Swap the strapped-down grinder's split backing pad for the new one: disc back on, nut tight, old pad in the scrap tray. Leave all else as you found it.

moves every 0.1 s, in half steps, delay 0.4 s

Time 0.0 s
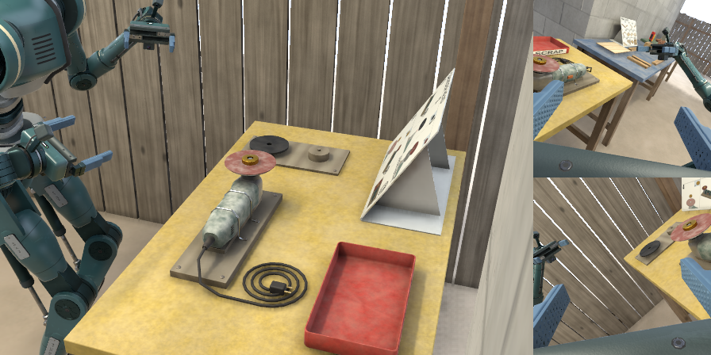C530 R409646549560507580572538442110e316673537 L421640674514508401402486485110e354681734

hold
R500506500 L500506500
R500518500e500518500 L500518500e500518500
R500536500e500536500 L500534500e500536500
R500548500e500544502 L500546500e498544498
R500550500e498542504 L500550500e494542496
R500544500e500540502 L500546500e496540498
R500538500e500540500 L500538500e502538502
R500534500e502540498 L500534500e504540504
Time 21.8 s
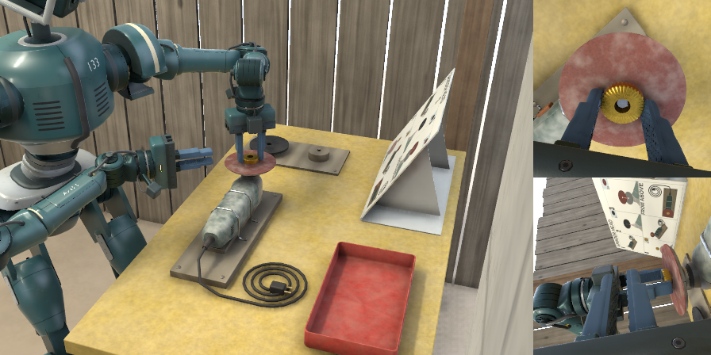C530 R470664564595500531500600500011e372672488 L491682591500600500595500530039e489646664

L500500500500388500500
L500500500500382502500
L500500500500382502500
L500500500500384500500
L500500498500384500500e500496502
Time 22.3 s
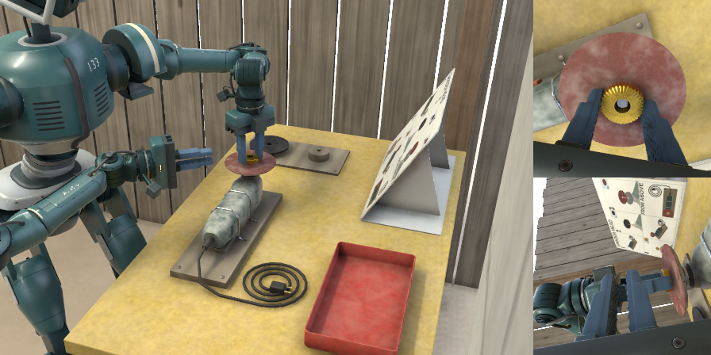C530 R470664564595500531500600500011e372672488 L491682591500600500573500569039e489646664

L500500498500382502500
L500500498500384502500
L500500498500384500500
L499500496500384500500
L499500496500382500500
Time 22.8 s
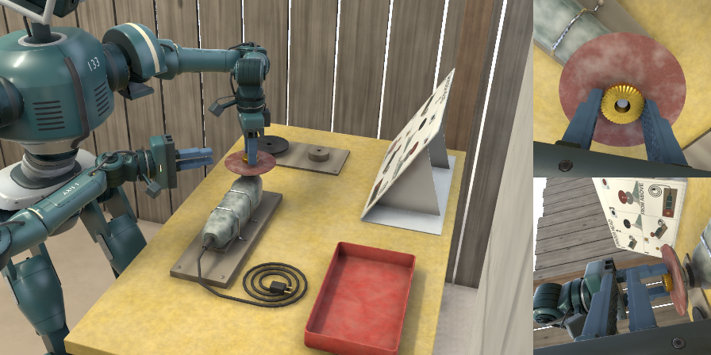C530 R470664564595500531500600500011e372672488 L491682592500600500472500596039e489646664

L501500496500382502500
L501500496500384502500
L501500496498384500500
L501500496498382500500
L503500495498384500500
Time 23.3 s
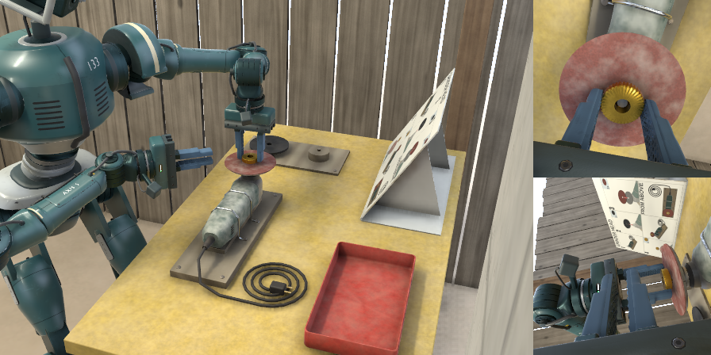C530 R470664564595500531500600500011e372672488 L491682592500600501402500519039e489646664

L503500495500384500500
L503500495500384500500
L504500497500382500500
L504500497500382498500
L504500497500382498500
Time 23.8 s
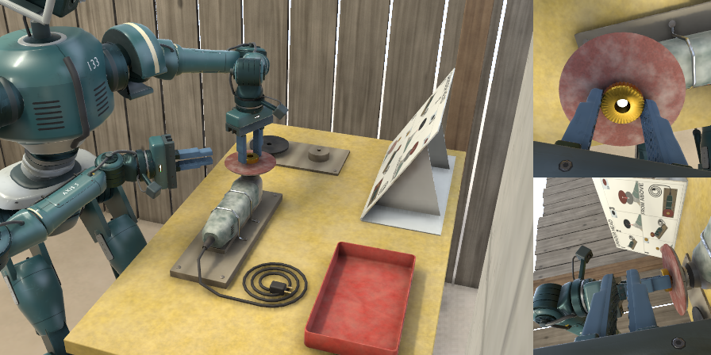C530 R469664564595500531500600500011e372672488 L491682592500600500437500422039e489647664

L504500497500384500500
L504500499500392500500
L504500499500430500500
hold
hold
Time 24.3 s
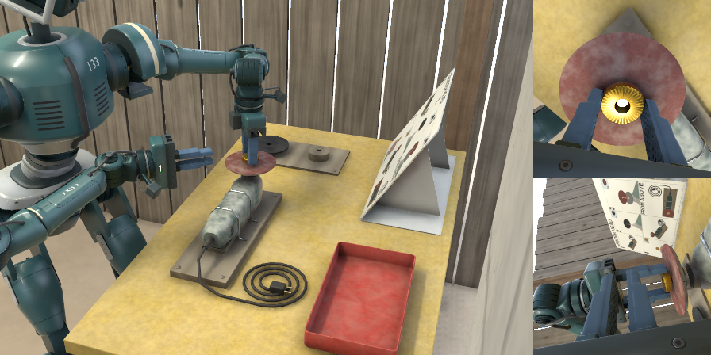C530 R470664564595500531500600500011e372672488 L490682591500600500541500409039e489647663

hold
L504500499500522500510
L504500499500548500500
L502500500500578498500
L500500500500602498500
